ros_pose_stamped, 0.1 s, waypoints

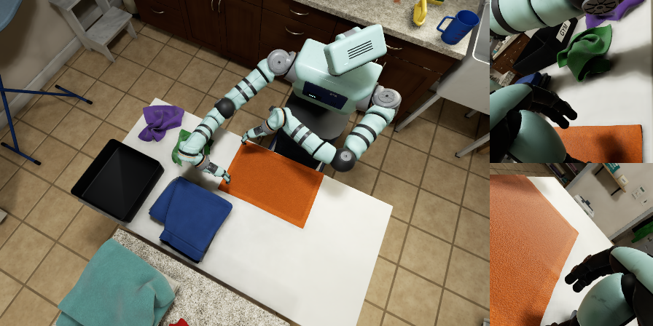R 627 -242 900, 1 17 -99, 2 99 17, 50, tips 13 9 105, 18 71 106, 4 71 106. L 405 -209 893, 5 -9 -99, -70 71 -10, 53, tips 13 -6 105, 18 -72 105, 3 -72 105. Base. Camera 927 10 2014, -34 -16 -93, -45 89 1
right_pose: {position: {x: 0.6269, y: -0.2418, z: 0.8998}, orientation: {x: 0.013, y: 0.996, z: 0.083, w: 0.004}}
right_gripper: {position: 0.0499}
right_thumb: {thumb_x: 0.0125, thumb_y: 0.0085, thumb_z: 0.1049}
right_index: {index_x: 0.0179, index_y: 0.0709, index_z: 0.1055}
right_middle: {middle_x: 0.0038, middle_y: 0.0712, middle_z: 0.1057}
left_pose: {position: {x: 0.4054, y: -0.2089, z: 0.8931}, orientation: {x: -0.380, y: 0.924, z: -0.051, w: 0.005}}
left_gripper: {position: 0.0534}
left_thumb: {thumb_x: 0.0130, thumb_y: -0.0064, thumb_z: 0.1047}
left_index: {index_x: 0.0179, index_y: -0.0725, index_z: 0.1051}
left_middle: {middle_x: 0.0032, middle_y: -0.0723, middle_z: 0.1053}
base: {forward: 0.0000, left: 0.0000, turn_left: 0.000}

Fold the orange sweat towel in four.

right_pose: {position: {x: 0.6249, y: -0.2067, z: 0.8974}, orientation: {x: 0.014, y: 0.996, z: 0.089, w: -0.001}}
right_gripper: {position: 0.0577}
right_thumb: {thumb_x: 0.0126, thumb_y: 0.0043, thumb_z: 0.1048}
right_index: {index_x: 0.0178, index_y: 0.0746, index_z: 0.1054}
right_middle: {middle_x: 0.0039, middle_y: 0.0749, middle_z: 0.1059}
left_pose: {position: {x: 0.4077, y: -0.1839, z: 0.8923}, orientation: {x: -0.319, y: 0.947, z: -0.041, w: 0.006}}
left_gripper: {position: 0.0577}
left_thumb: {thumb_x: 0.0131, thumb_y: -0.0039, thumb_z: 0.1046}
left_index: {index_x: 0.0179, index_y: -0.0745, index_z: 0.1050}
left_middle: {middle_x: 0.0032, middle_y: -0.0749, middle_z: 0.1052}
base: {forward: -0.0002, left: 0.0001, turn_left: 0.000}
